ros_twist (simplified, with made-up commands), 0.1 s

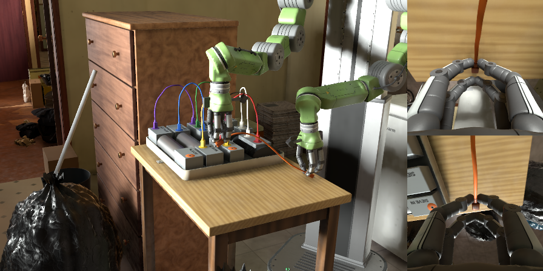R 602 -204 186, 0 0 -100, 62 78 0, 2, tips 18 -8 146, 18 10 146, -18 4 145, -18 -6 145. L 332 5 35, -11 7 -99, -56 -83 0, 3, tips 18 10 146, 18 -9 147, -18 -6 147, -18 5 148. Base. Camera 1738 508 636, -79 -53 -31, -56 83 0

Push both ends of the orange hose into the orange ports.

right_twist: {linear: {x: -0.017, y: -0.026, z: 0.057}, angular: {x: 0.14, y: 0.15, z: -0.26}}
right_gripper: {position: 0.001}
right_thumb: {thumb_x: 0.000, thumb_y: 0.000, thumb_z: 0.000}
right_index: {index_x: 0.000, index_y: 0.000, index_z: 0.000}
right_middle: {middle_x: 0.000, middle_y: 0.000, middle_z: 0.000}
right_ring: {ring_x: 0.000, ring_y: 0.000, ring_z: 0.000}
left_twist: {linear: {x: -0.001, y: -0.043, z: 0.187}, angular: {x: -0.47, y: -0.67, z: -0.26}}
left_gripper: {position: 0.000}
left_thumb: {thumb_x: 0.000, thumb_y: -0.011, thumb_z: -0.005}
left_index: {index_x: 0.000, index_y: 0.000, index_z: 0.000}
left_middle: {middle_x: 0.000, middle_y: 0.010, middle_z: -0.010}
left_ring: {ring_x: 0.000, ring_y: 0.000, ring_z: 0.000}
cmd_vel: {linear: {x: 0.000, y: 0.000}, angular: {z: 0.00}}
